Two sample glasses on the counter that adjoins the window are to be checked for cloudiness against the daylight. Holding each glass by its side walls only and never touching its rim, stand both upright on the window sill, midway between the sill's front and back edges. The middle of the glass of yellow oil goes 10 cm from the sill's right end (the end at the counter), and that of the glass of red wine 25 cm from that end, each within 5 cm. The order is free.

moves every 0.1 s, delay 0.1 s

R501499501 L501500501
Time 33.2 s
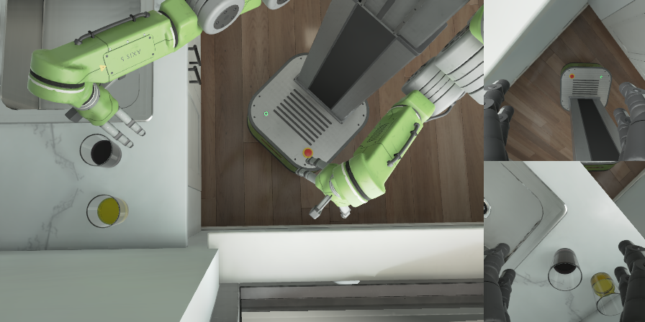C583 R435708298500600500572500430126t518426647i518574647m482574647r482426647e493668344 L558731259500600500428500570126t518574647i518426647m482426647r482574647e608696311

R501499500500497502500t500505500i500495500m500495500r500505500 L500496501499500501500
R502500500501491505500e505508499 L499491501496500502500
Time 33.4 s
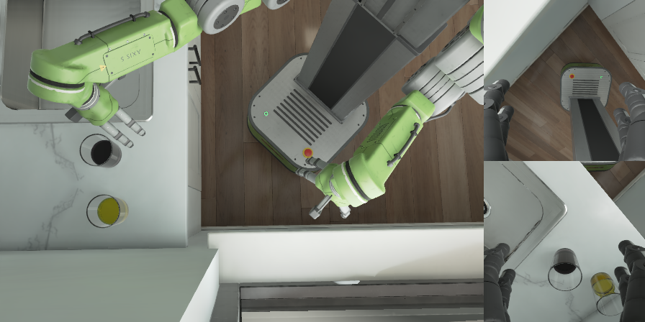C583 R434708298499600500573501432126t518427647i518572647m482572647r482428647e493668344 L558730259499600499428500570126t518574647i518426647m482426647r482574647e608696311

R503501499502485508500t500504500i500496500m500496500r500504500 L497484501494501503500
R504502499503479510500t500500501 L496478501491501504500
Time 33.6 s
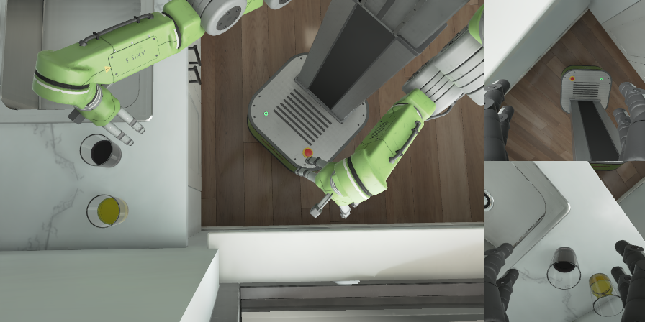C583 R435709298494600501580506440121t518431647i518569647m482569647r482431647e495671344 L557728259497600495428502570126t518574647i518426647m482426647r482574647e609697311

R503501498503475513500t500509502i500486503m500486503r500514503 L494471500489501506500
R504504498504472515500t500501500i500499500m500499500r500501500 L493467499487501507500
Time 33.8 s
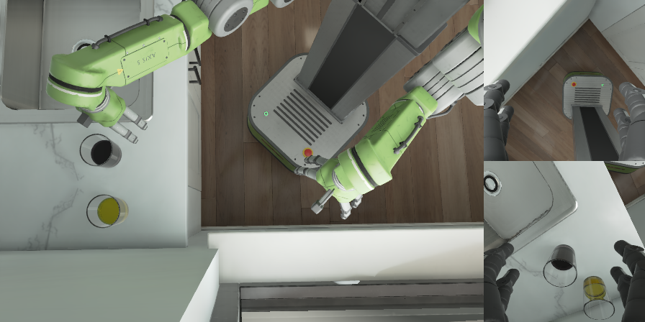C583 R435709297484599501588515456117t518433648i518566648m482566648r482434648e499673345 L555722258493599487429505570126t518574647i518426647m482426647r482574647e610697312

R504505498505471517500t500505501i500490502m500490502r500510502 L492463499486501508500
R503505498505471518500t500515501i500476501m500476501r500524501 L492461498485501509500
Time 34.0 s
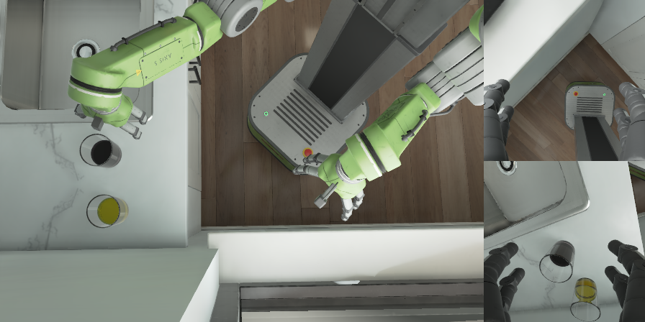C583 R435710297472596500593527476112t518435648i518562648m482562648r482438648e504678347 L553714258487596477429508570126t518574647i518426647m482426647r482574647e611697312

R503505498506471518500t500502500i500497500m500497500r500503500 L492459497484501510500
R504505499507472517500t500493498i500512497m500512497r500488497 L492459497485501511500
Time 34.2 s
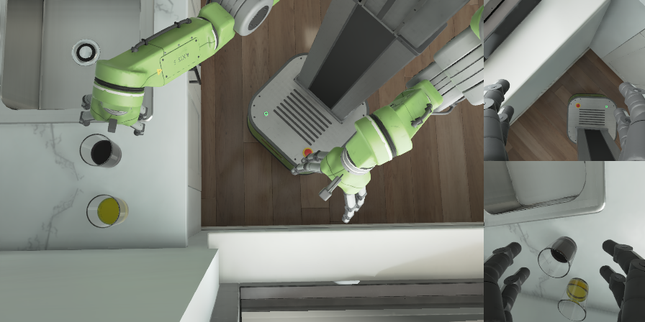C583 R435711296460591497592540498088t518444649i518548650m482548650r482452650e510683350 L551705257480592466429511569126t518574647i518426647m482426647r482574647e611698311

R505505499509472516500 L493458496485500511500
R504506499512472516500 L493458495485500511500
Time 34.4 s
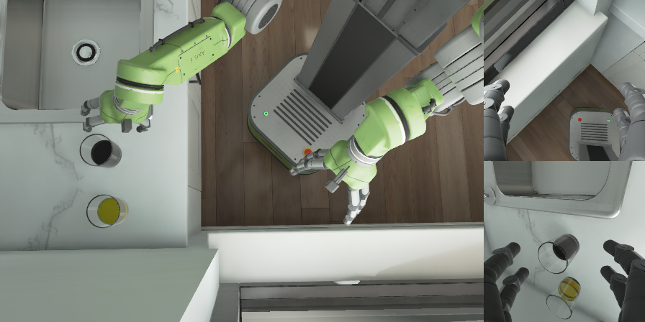C583 R436712296450586493584550520113t518434647i518563648m482563648r482437648e514687354 L549696255473585456428512568126t518574647i518426647m482426647r482574647e610699310

R504506499513473516500 L494458494486500511500
R504506498514474516500 L494457493487500512500
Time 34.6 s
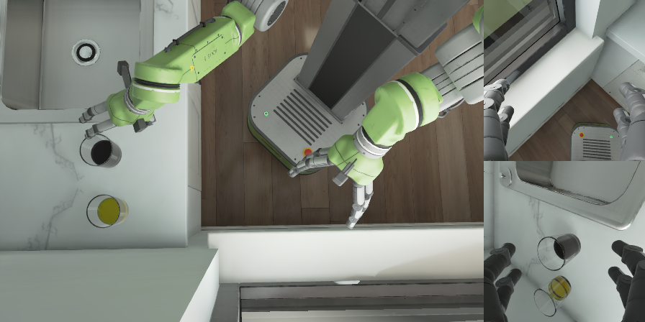C583 R436713295442581490572557541117t518433647i518566647m482566647r482434647e518691357 L548687254466578447427514567126t518574647i518426647m482426647r482574647e608700309

R504506499515474516500 L496457492487500512500
R504507499516474516500 L497459492488499512500
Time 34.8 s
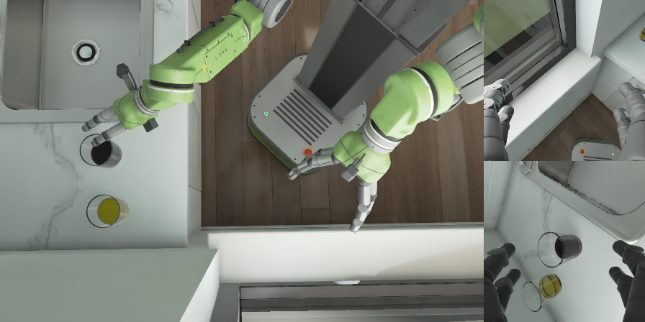C583 R437715294435575487555558560118t518433647i518566647m482566647r482433647e522693360 L546677252460569440426513566126t518574647i518426647m482426647r482574647e605700307

R504508499516475516500 L498464493490499511500
R504508499517476516500 L498469493491499509500
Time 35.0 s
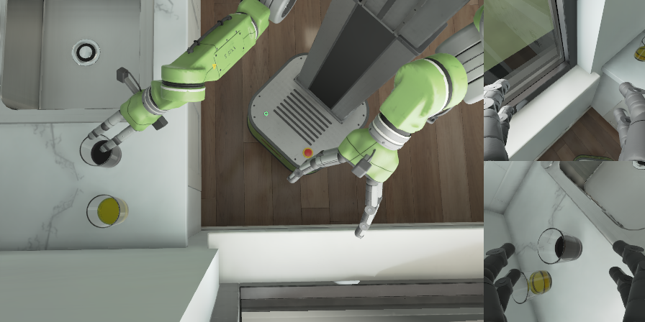C583 R437716294429568483535555576118t518433647i518567647m482567647r482433647e525696364 L546669250455561435424512564126t518574647i518426647m482426647r482574647e602701305

R504509500518476516500 L499476494493499507500
R504509500518476517500 L500482496495500505500
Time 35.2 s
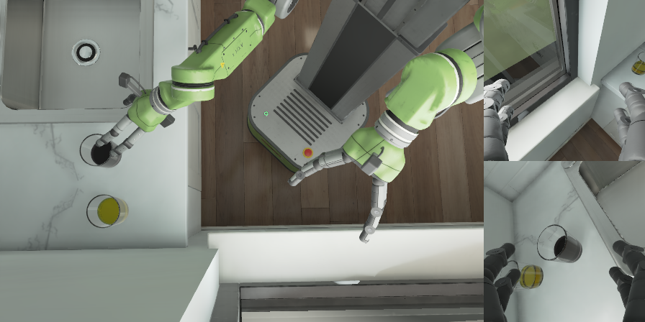C583 R438718294425563478514547587118t518433647i518567647m482567647r482433647e528698368 L545663248452555432423511563126t518574647i518426647m482426647r482574647e599701304

R504510499517477517500 L501489498497500503500
R504511499517478518500 L501495500499500502500
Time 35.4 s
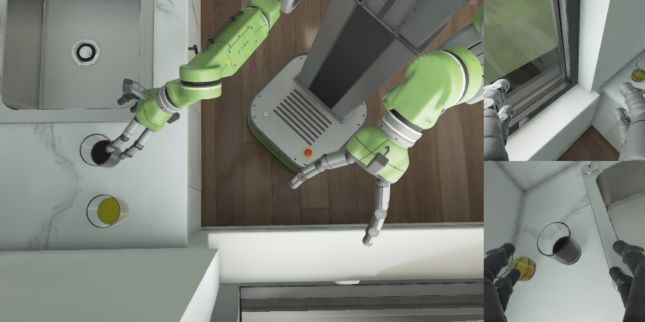C583 R439720293422556473493535593118t518433647i518567647m482567647r482433647e531700372 L545661247451552431423511563126t518574647i518426647m482426647r482574647e598700303

R504510500517479518500
R504509500516482516500
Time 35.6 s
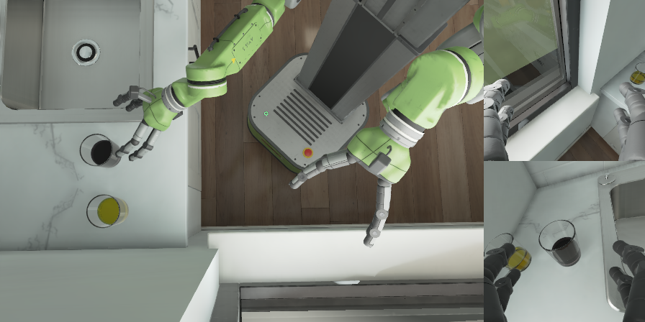C583 R439722293419549467474521594118t518433647i518567647m482567647r482433647e534701376 L545660247450552431423510563126t518574647i518426647m482426647r482574647e598701303

R503508500513486513500
R502507499510489510500
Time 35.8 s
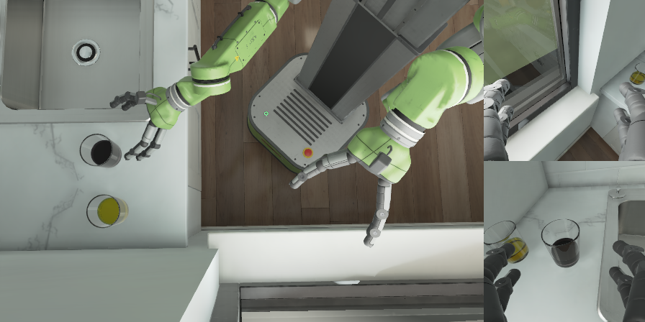C583 R440724292419545463462508592118t518433647i518567647m482567647r482433647e535702378 L545660247450552431423510563126t518574647i518426647m482426647r482574647e598701303

R502505500506493506500
R501501500503497503500
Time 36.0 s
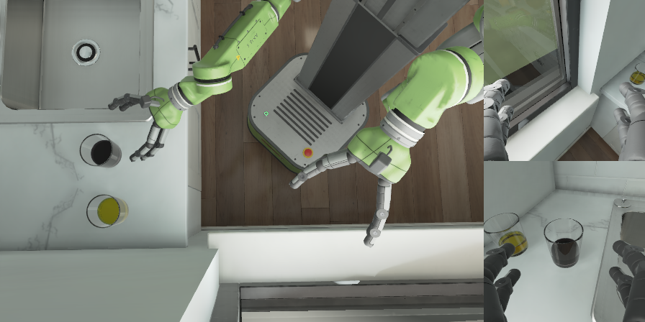C583 R440725292419543461457501590118t518433647i518567647m482567647r482433647e536702379 L545660247450552431423510563126t518574647i518426647m482426647r482574647e598701303

hold
hold
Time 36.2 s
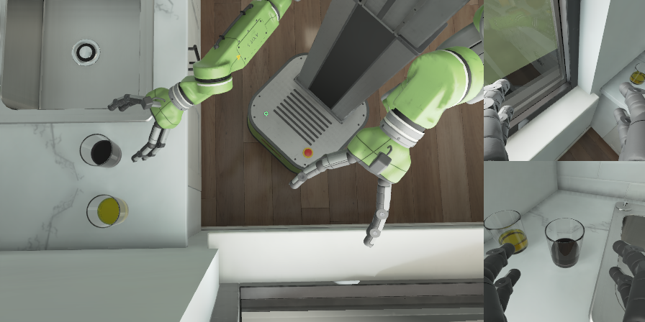C583 R440725292419542461456500590118t518433647i518567647m482567647r482433647e536702379 L545660247450552431423510563126t518574647i518426647m482426647r482574647e598701303

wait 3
R501499501 L501499501
hold
R500499501
R500499501
hold
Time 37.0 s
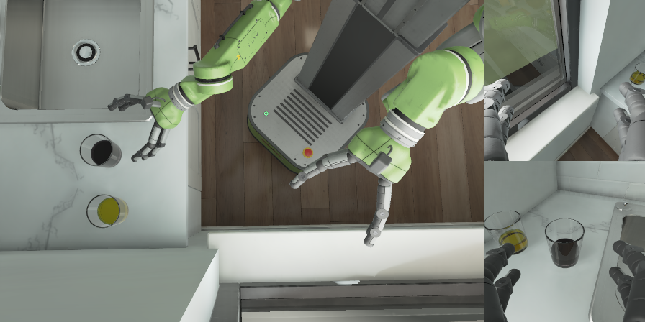C583 R440725292419542461456500590118t518433647i518567647m482567647r482433647e536702379 L545660248450552431423510563126t518574647i518426647m482426647r482574647e598701303

R500500501t500504500i500496500m500496500r500504500
R497504500t500506500i500495500m500495500r500505500
R493509498i500495500m500495500r500505500
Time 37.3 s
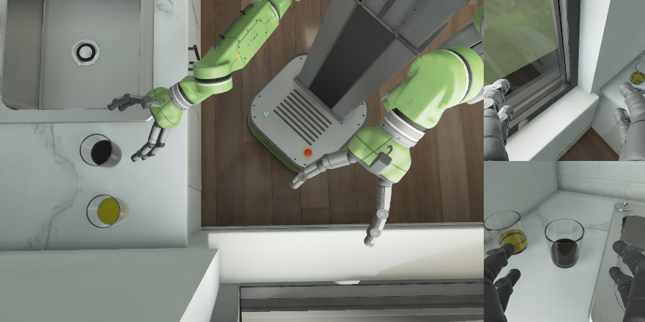C583 R440725292419542461456500590113t518435647i518564647m482564647r482436647e536702379 L545660248450552431423510563126t518574647i518426647m482426647r482574647e598701303

R487514495i500495500m500495500r500505500
R482518492t500501500i500495500m500495500r500505500
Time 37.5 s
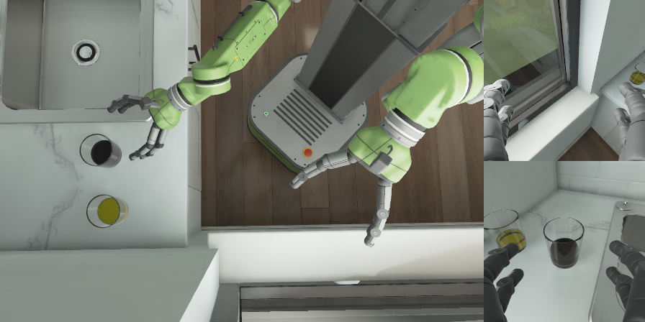C583 R438727292418542461456500590107t518438647i518561647m482561647r482439647e535703377 L545660248450552431423510563126t518574647i518426647m482426647r482574647e598701303

R478520490499500500500t500502500i500495500m500495500r500505500
R476521489t500503500i500495500m500495500r500505500
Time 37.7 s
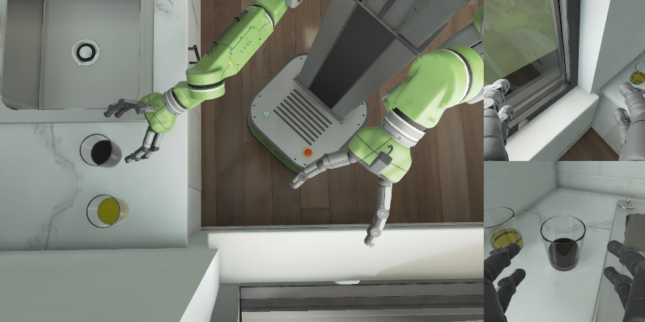C583 R433732289418542461456500590103t518439647i518558647m482558647r482442647e532705373 L545660248450552431423510563126t518574647i518426647m482426647r482574647e598701303

R475519489t500504500i500495500m500495500r500505500
R475517489t500504500i500495500m500495500r500505500
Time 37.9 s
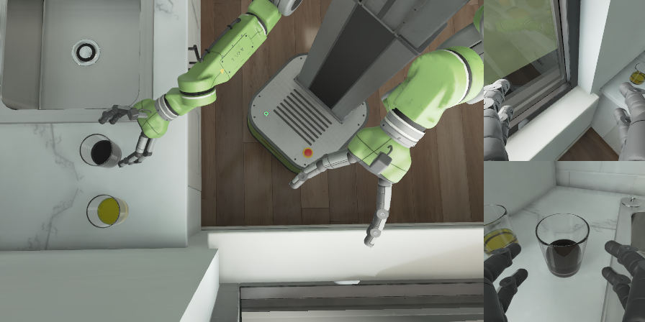C583 R428736287418542461457500590098t518441647i518555647m482555647r482445647e528707369 L545660247450552431423510563126t518574647i518426647m482426647r482574647e598701303

R478514490t500504500i500495500m500495500r500505500
R483511492t500504500i500495500m500495500r500505500
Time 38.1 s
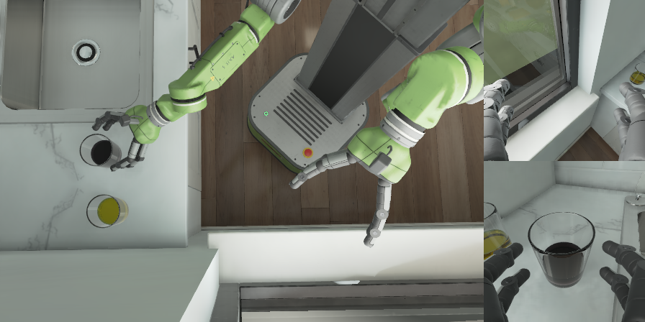C583 R422740284418542461457500590093t518444647i518552646m482552646r482448646e524707365 L545660247450552431423510563126t518574647i518426647m482426647r482574647e598701303

R488507494t500504500i500495500m500495500r500505500
R492504496t500504500i500495500m500495500r500505500
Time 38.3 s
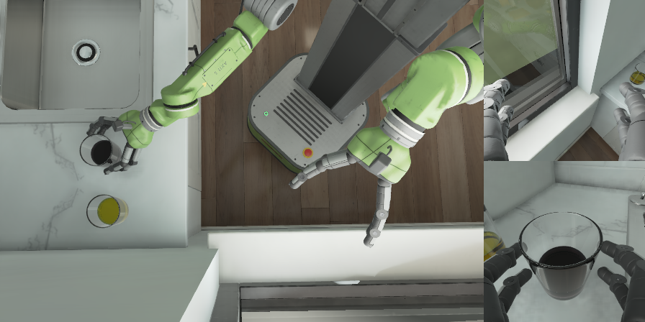C583 R419742283418542461457500590087t518446647i518549646m482549646r482451646e522708363 L545660247450552431423510563126t518574647i518426647m482426647r482574647e598701303

R496501499t500504500i500495500m500495500r500505500
Rt500504500i500495500m500495500r500505500
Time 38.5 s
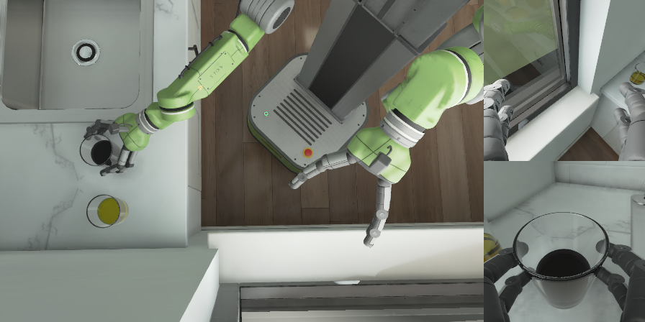C583 R417743282418542460456500590082t518449647i518547646m482547646r482453646e521708362 L545660247450552431423510563126t518574647i518426647m482426647r482574647e598701303

Rt500504500i500495500m500495500r500505500
Rt500504500i500495500m500495500r500501500
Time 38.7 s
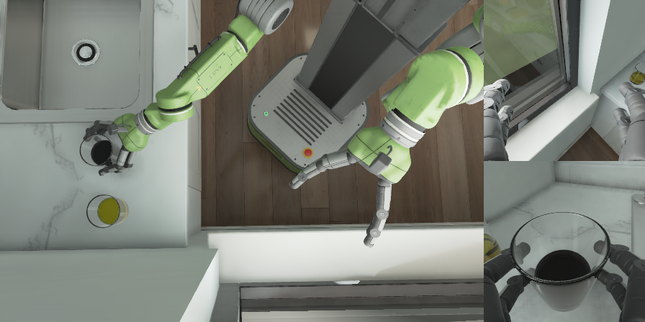C583 R417743282418542460456500590077t518451647i518544646m482544646r482455646e521708362 L545660247450552431423510563126t518574647i518426647m482426647r482574647e598701303

Rt500504500i500495500m500495500
Rt500504500i500495500m500495500r500499500
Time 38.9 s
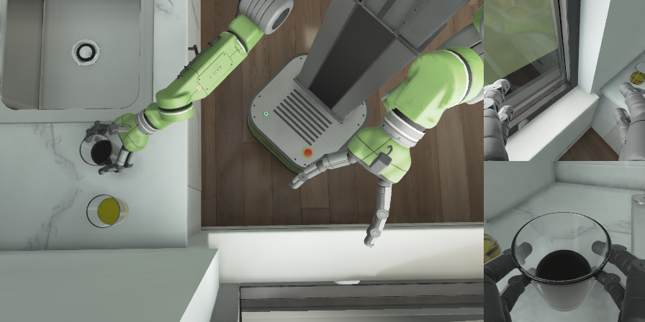C583 R417743282418542460456500590071t518454647i518541646m482541646r482456646e521708362 L545660247450552431423510563126t518574647i518426647m482426647r482574647e598701303

Rt500504500i500495500m500501500
Rt500500499i500495500m500501500
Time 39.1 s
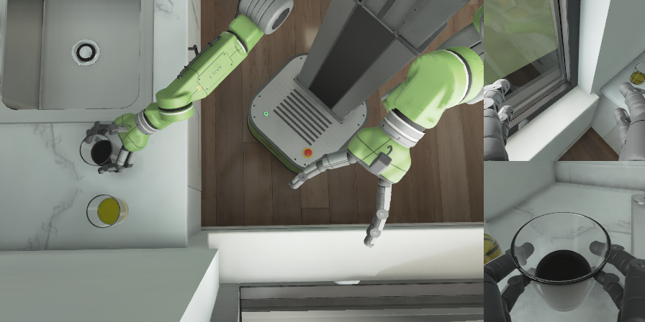C583 R417743282418542460456500590067t518455647i518538646m482540647r482455646e521708362 L545660247450552431423510563126t518574647i518426647m482426647r482574647e598701303

Rt500501500i500498500m500497500r500503500
Rt500508499i500489498m500486498r500513499
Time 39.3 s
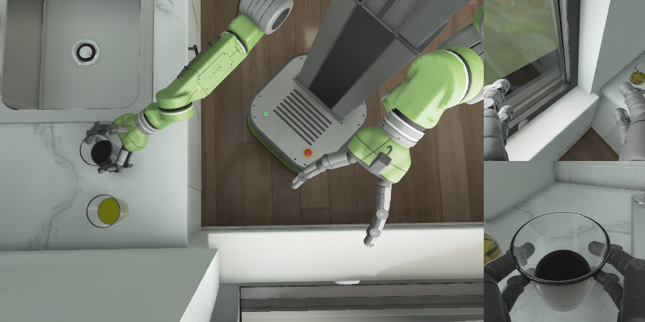C583 R417743282418542460456500590066t518455646i518538647m482541647r482455646e521708362 L545660247450552431423510563126t518574647i518426647m482426647r482574647e598701303

Rt500516498i500479496m500477496r500523497
Rt500519497i500474493m500473494r500528495
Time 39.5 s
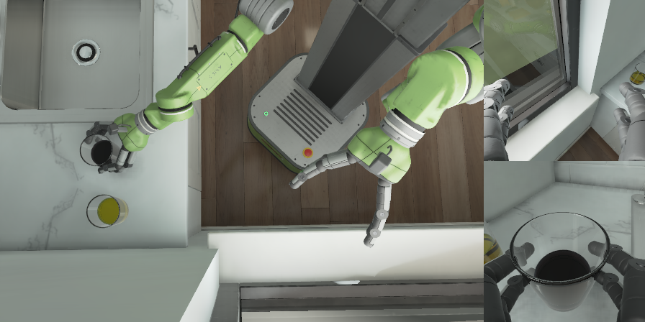C583 R417743282418542460456500590064t518457646i518536646m482539646r482456646e521708362 L545660247450552431423510563126t518574647i518426647m482426647r482574647e598701303

Ri500475494
Rt500516498i500475494m500473494
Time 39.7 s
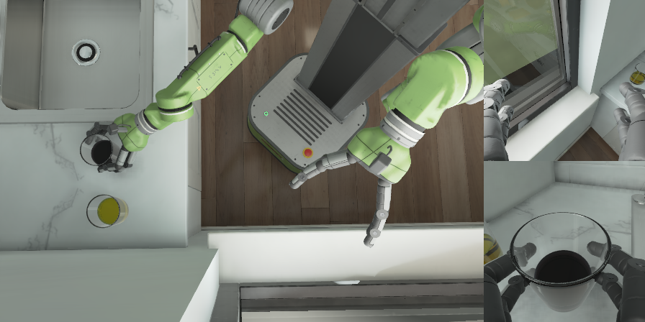C583 R417743282418542460456500590061t518459646i518536646m482539646r482457646e521708362 L545660247450552431423510563126t518574647i518426647m482426647r482574647e598701303

hold
hold
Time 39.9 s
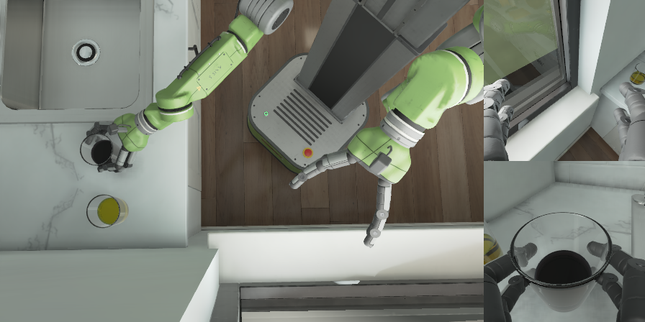C583 R417743282419542460456500590061t518459646i518536646m482539646r482457646e521708362 L545660247450552431423510563126t518574647i518426647m482426647r482574647e598701303

hold
hold
R503492500
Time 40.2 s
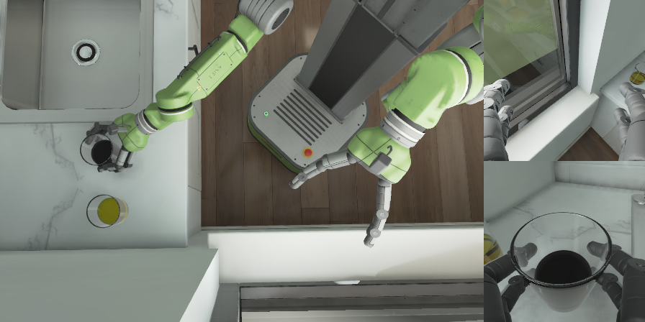C583 R417743282419542460456500590061t518459646i518536646m482539646r482457646e521708362 L545660247450552431423510563126t518574647i518426647m482426647r482574647e598701303

R507485499500499500500
R516475494500497501500
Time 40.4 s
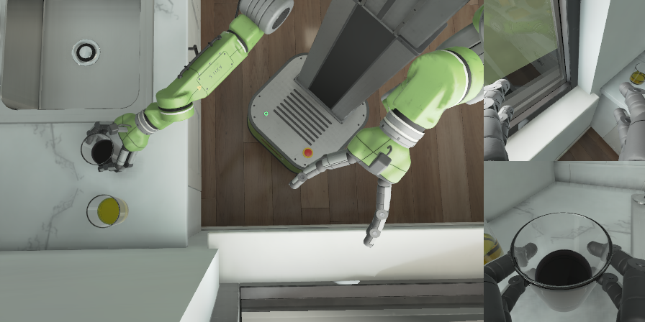C583 R418741282419543460456500590060t518460646i518536646m482539646r482457646e522707363 L545660247450552431423510563126t518574647i518426647m482426647r482574647e598701303

R527472489500495500500
R538473484499492500500
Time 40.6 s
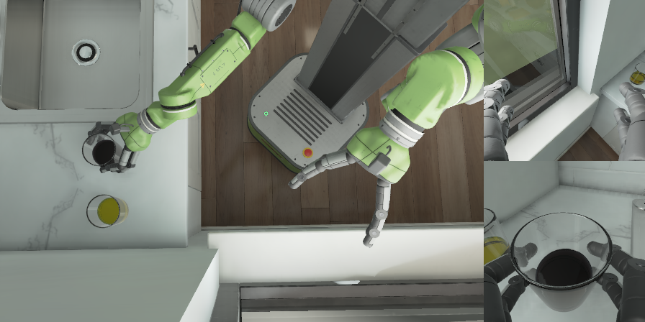C583 R423735279420543458453500588060t518459646i518536646m482539646r482457646e524705364 L545660247450552431423510563126t518574647i518426647m482426647r482574647e598701303

R545476481499491500500
R548481479500490500500
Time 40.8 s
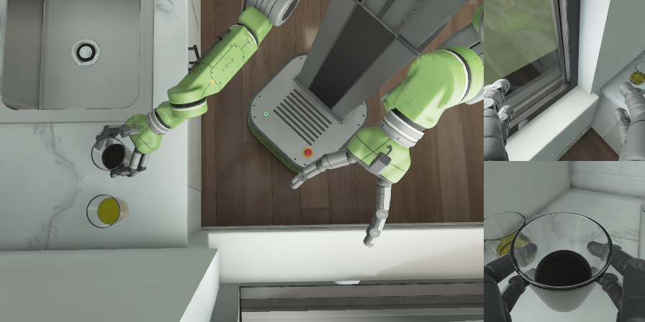C583 R433730275423542452447501585060t518459646i518536646m482539646r482457646e527704367 L545660247450552430423510563126t518574647i518426647m482426647r482574647e598701303

R550483478500489501500
R551487478500489501500
